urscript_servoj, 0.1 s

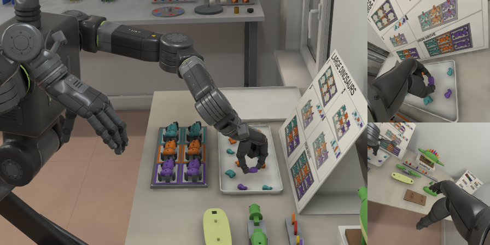R joints 105 90 -58 121 -87 94 -149, 357 -398 312, 0 0 -100, 100 0 0, 96, tips 15 -12 123, 21 106 124, 4 106 125, -13 107 122, -28 104 102. L joints 88 -2 -94 59 50 -93 105, 607 -8 42, 0 0 -100, -74 -68 0, 12, tips 15 -28 124, 16 -66 125, 7 -44 71, -10 -41 63, -21 -40 57. Torso joints 240. Base. Camera 779 -1266 827, -24 86 -46, 97 25 -4
servoj([1.8318, 1.5702, -1.0140, 2.1156, -1.5269, 1.6420, -2.5944]) # right
rq_move(0) # right
set_thumb([0.015, -0.012, 0.123]) # right
set_index([0.021, 0.106, 0.124]) # right
set_middle([0.004, 0.106, 0.125]) # right
set_ring([-0.013, 0.107, 0.122]) # right
set_little([-0.028, 0.104, 0.102]) # right
servoj([1.5348, -0.0395, -1.6322, 1.0297, 0.8682, -1.6267, 1.8374]) # left
rq_move(223) # left
set_thumb([0.015, -0.028, 0.124]) # left
set_index([0.016, -0.066, 0.125]) # left
set_middle([0.007, -0.044, 0.071]) # left
set_ring([-0.010, -0.041, 0.063]) # left
set_little([-0.021, -0.040, 0.057]) # left
set_torso([0.240])
set_base([0.000, 0.000, 0.0000])

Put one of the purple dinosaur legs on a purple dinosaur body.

servoj([1.8322, 1.5702, -1.0134, 2.1166, -1.5265, 1.6428, -2.5936]) # right
servoj([1.5451, 0.0035, -1.6254, 1.1484, 0.8696, -1.6605, 1.8564]) # left
rq_move(255) # left
set_thumb([0.015, -0.031, 0.123]) # left
set_index([0.015, -0.064, 0.125]) # left
set_middle([0.007, -0.044, 0.072]) # left
set_little([-0.021, -0.039, 0.057]) # left
set_base([0.000, 0.000, -0.0001])
